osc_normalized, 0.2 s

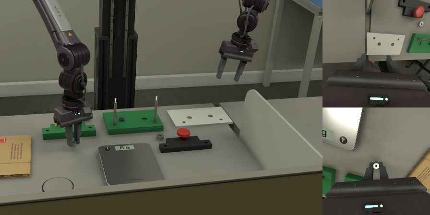R 509 -246 36, 0 0 -100, 42 -91 0, 16. L 359 314 162, 0 -21 -98, 0 -98 21, 60. Base. Camera 1964 -408 917, -85 26 -46, 26 96 7

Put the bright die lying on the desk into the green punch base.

[-0.025, 0.051, 0.259, 0.000, 0.000, 0.000, 1.00, 0.000, 0.000, 0.000, 0.000, 0.000, 0.000, -0.09, 0.000, 0.000, 0.000]
